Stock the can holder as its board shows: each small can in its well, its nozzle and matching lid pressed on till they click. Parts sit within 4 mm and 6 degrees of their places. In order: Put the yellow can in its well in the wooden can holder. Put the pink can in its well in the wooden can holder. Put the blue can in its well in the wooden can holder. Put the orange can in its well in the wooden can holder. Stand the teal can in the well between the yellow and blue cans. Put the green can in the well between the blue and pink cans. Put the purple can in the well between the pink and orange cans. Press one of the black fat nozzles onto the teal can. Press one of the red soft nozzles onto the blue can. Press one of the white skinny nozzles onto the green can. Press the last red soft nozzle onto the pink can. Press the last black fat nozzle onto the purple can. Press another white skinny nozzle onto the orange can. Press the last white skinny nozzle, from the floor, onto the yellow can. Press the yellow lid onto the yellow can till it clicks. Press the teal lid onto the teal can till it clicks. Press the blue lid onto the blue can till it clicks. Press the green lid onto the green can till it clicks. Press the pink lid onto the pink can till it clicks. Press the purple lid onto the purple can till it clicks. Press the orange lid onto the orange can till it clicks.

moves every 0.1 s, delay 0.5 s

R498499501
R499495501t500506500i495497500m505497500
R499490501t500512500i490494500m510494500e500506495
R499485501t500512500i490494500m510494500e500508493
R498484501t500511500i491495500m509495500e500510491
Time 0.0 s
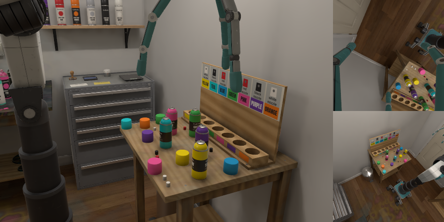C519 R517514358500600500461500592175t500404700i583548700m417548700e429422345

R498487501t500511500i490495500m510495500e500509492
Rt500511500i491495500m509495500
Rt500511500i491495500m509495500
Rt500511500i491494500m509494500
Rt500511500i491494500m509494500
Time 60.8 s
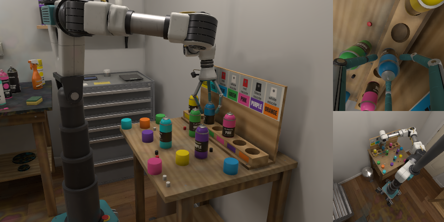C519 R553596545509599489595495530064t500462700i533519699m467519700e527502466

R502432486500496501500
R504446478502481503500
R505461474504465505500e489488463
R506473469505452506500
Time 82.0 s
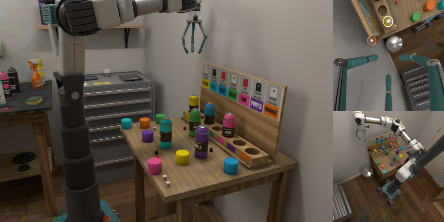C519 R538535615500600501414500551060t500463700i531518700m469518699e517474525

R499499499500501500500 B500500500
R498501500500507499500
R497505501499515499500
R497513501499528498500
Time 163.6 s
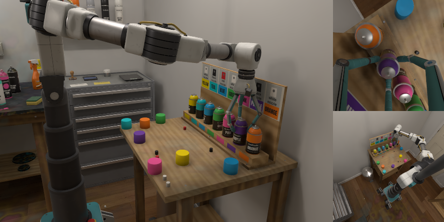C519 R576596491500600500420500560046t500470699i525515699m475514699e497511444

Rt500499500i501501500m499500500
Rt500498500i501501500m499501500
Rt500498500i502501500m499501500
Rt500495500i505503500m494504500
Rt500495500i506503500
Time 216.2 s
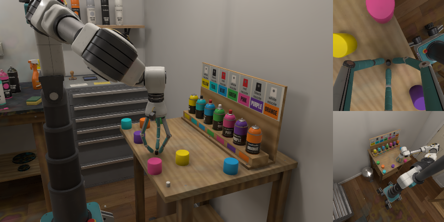C519 R493617487500600500420500560024t500482699i516509700m484509699e470513404

Rt500504500i496497500m504498500
Rt500504500i496497500m504498500
Rt500504500i495497500m504497500
Rt500501499i498499499m501499499
Rt500507497i490495495m509495496
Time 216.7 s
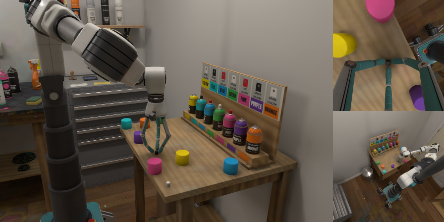C519 R493617487500600500420500560017t500485699i513507700m487508699e470513404

hold
Ri493496497
Rt500504499i494496498m507496498
Rt500506498i492495497m508495497
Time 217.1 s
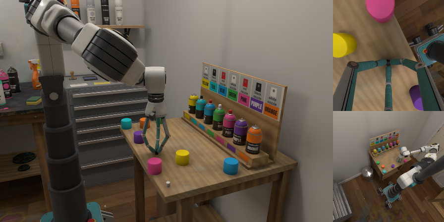C519 R493617487500600500420500560010t500488700i509505700m491506700e470513404

Rt500507498i491495496m510494496
Rt500508497i489494495m511494495
Rt500509497i488493495m512493495
R504497501t500510496i486492494m513492494
R513490501t500511496i485492493m515491493
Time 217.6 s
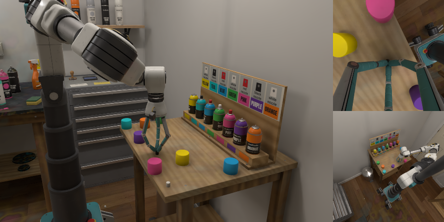C519 R493617487500600500420500560002t500491698i505503698m494504698e470513404

R528482502t500512496i484491493m516490493
R544474503t500513495i483490492m517490492
R556469504
R563467504
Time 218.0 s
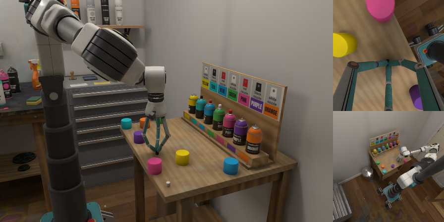C519 R493617487500600500420500560002t500491698i505503698m494504698e470513404

R566465504
R566465504e521489519
R566464504
R567464504
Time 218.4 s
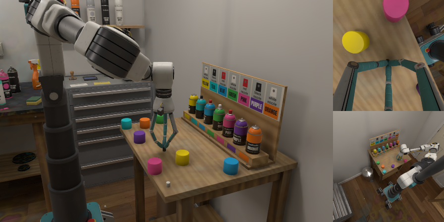C519 R502612487500600500420500560002t500492698i505503698m494504698e471512405

R567465504
R566465504
R566465504
R566464504
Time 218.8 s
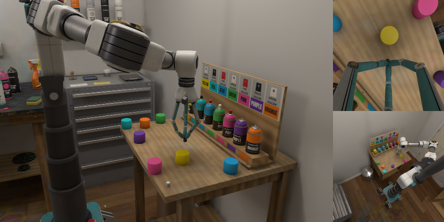C519 R524602488500600500420500560002t500492698i505503698m494504698e477510410

R565465504
R563466504
R555472504e523488544
R542482503e518490537
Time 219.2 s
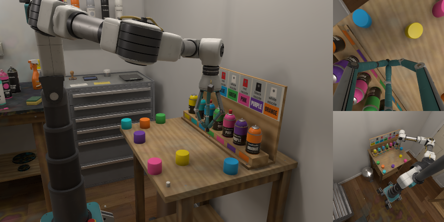C519 R545591489500600500420500560002t500492698i505503698m494504698e485507419

R527491502e512495527
hold
hold
hold
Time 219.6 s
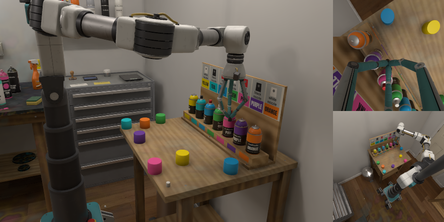C519 R566581491499600500420499560002t500492698i505503698m494504698e493505431

hold
hold
hold
hold
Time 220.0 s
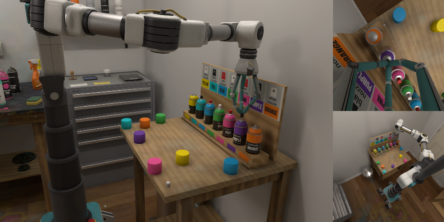C519 R576578491500600500420500560002t500492698i505503698m494504698e497502441

hold
R498498500
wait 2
R498501501
R498504501
R498506501
R498506501
R498507501
R498509500
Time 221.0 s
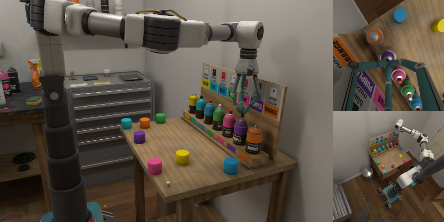C519 R576578491500600500420500560002t500492698i505503698m494504698e497502441

R498511500
R498513500
R498515500
R498517499
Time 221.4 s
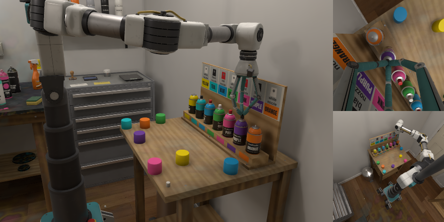C519 R576579491500600500420500560002t500492697i505503698m494503698e497503441

hold
hold
R498510500
R498506500
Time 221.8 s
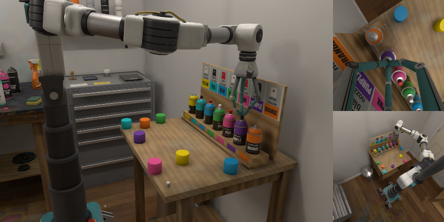C519 R576580491501600500420501560002t500492697i505503698m494504698e497504441

R498502500
R498498500
R498496500
R498493500
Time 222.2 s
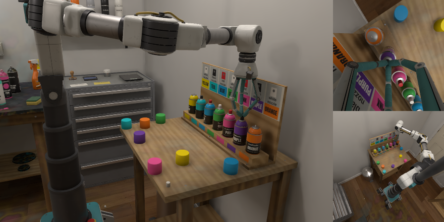C519 R576581491501600500420501560002t500491697i505502697m494503698e497504442

R498491500
R498490500
hold
hold
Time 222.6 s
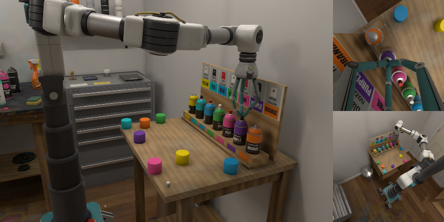C519 R576581491500600500420500560002t500491697i505502698m494503698e497504442

hold
R498497501
hold
hold
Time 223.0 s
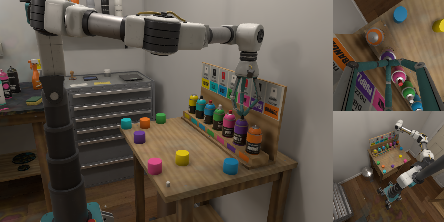C519 R576580491500600500420500560002t500492698i505503698m494503698e497504441

R498502501
R498506501
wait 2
R498500500
R498498500
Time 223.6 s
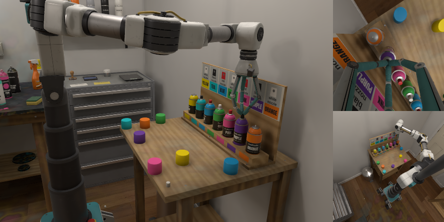C519 R576579491500600500420500560002t500492698i505503698m494503698e497503441

hold
hold
hold
R498496501t500507497i489494495m511494495
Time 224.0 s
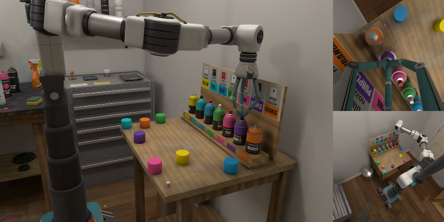C519 R576581491500600500420500560002t500492698i505503698m494503698e497504441

R498493501t500498500i501501499m499500499
R498491501t500491502i509506502m491505502
R498491501t500490502i511507502m490506502
hold
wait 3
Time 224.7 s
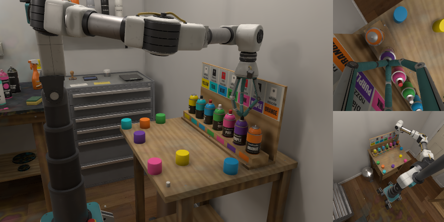C519 R576580491500600500420500560003t500491697i506503697m493503697e497504441

R493491497
R486487491
R474493480
R461505470e479498454
R452516463
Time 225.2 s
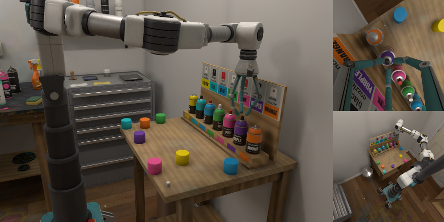C519 R576579491500600500420500560025t500481699i516509700m484509700e497503441

R447521460
R445522459
R444522459
R444523458
